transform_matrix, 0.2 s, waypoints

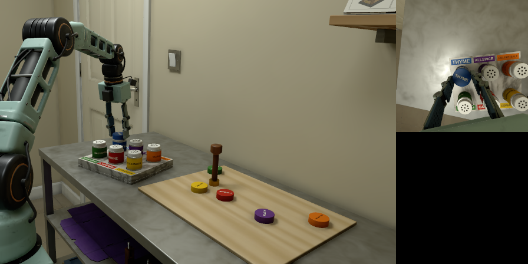R 505 425 108, 13 7 -99, 45 -89 -1, 49. Base. Camera -78 -723 450, 62 74 -25, 77 -63 5
matrix: 0.884 0.449 0.132 0.505 0.443 -0.894 0.072 0.425 0.150 -0.005 -0.989 0.108; gripper: 0.049
base: 0.000 0.000 0.000

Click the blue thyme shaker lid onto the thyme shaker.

matrix: 0.884 0.449 0.132 0.505 0.443 -0.894 0.070 0.424 0.150 -0.003 -0.989 0.094; gripper: 0.034
base: 0.001 0.001 0.000
